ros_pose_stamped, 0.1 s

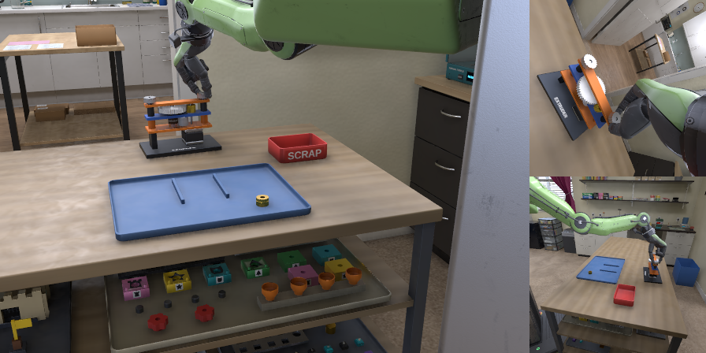R 643 -498 988, -20 -35 -92, 96 -26 -11, 9, tips 16 30 124, 15 66 125, 6 44 66, -10 41 58. Base. Camera -135 445 1245, 51 -78 -36, -84 -54 -1
pose: {position: {x: 0.6428, y: -0.4976, z: 0.9880}, orientation: {x: 0.772, y: 0.602, z: -0.189, w: 0.077}}
gripper: {position: 0.0092}
thumb: {thumb_x: 0.0163, thumb_y: 0.0305, thumb_z: 0.1242}
index: {index_x: 0.0149, index_y: 0.0656, index_z: 0.1253}
middle: {middle_x: 0.0064, middle_y: 0.0438, middle_z: 0.0663}
ring: {ring_x: -0.0103, ring_y: 0.0411, ring_z: 0.0581}
base: {forward: 0.0000, left: 0.0000, turn_left: 0.000}

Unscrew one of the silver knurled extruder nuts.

pose: {position: {x: 0.6415, y: -0.4947, z: 0.9866}, orientation: {x: 0.644, y: 0.696, z: -0.256, w: 0.186}}
gripper: {position: 0.0000}
thumb: {thumb_x: 0.0164, thumb_y: 0.0484, thumb_z: 0.1182}
index: {index_x: 0.0182, index_y: 0.0454, index_z: 0.1184}
middle: {middle_x: 0.0064, middle_y: 0.0438, middle_z: 0.0633}
ring: {ring_x: -0.0103, ring_y: 0.0414, ring_z: 0.0566}
